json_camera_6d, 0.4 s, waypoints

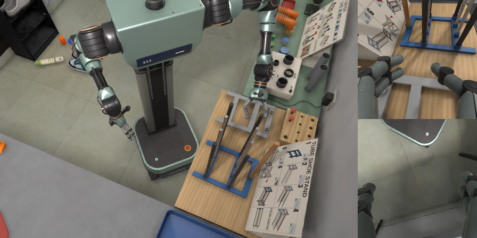R -296 49 1425, 1 48 88, 77 56 -31, 126, tips 0 -75 146, 12 74 147, -12 74 147. L 370 -8 1364, -17 98 11, -96 -19 21, 42, tips 0 30 145, 12 -29 147, -12 -29 146. Base. Camera 1334, 0 -48 -88
{"right": {"position": [-0.296, 0.049, 1.425], "rotation": [0.636, -0.681, 0.363, 0.772, 0.556, -0.308], "gripper": 0.126, "thumb": [0.000, -0.075, 0.146], "index": [0.012, 0.074, 0.147], "middle": [-0.012, 0.074, 0.147]}, "left": {"position": [0.370, -0.008, 1.364], "rotation": [-0.230, 0.073, -0.971, -0.958, -0.190, 0.213], "gripper": 0.042, "thumb": [0.000, 0.030, 0.145], "index": [0.012, -0.029, 0.147], "middle": [-0.012, -0.029, 0.146]}, "base": [0.000, 0.000, 0.000]}

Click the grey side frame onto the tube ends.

{"right": {"position": [-0.296, 0.050, 1.424], "rotation": [0.636, -0.681, 0.363, 0.772, 0.556, -0.308], "gripper": 0.126, "thumb": [0.000, -0.075, 0.146], "index": [0.012, 0.074, 0.147], "middle": [-0.012, 0.074, 0.147]}, "left": {"position": [0.377, -0.025, 1.412], "rotation": [-0.309, 0.484, -0.819, -0.950, -0.198, 0.241], "gripper": 0.042, "thumb": [0.000, 0.030, 0.145], "index": [0.012, -0.029, 0.147], "middle": [-0.012, -0.028, 0.146]}, "base": [0.000, 0.000, 0.001]}
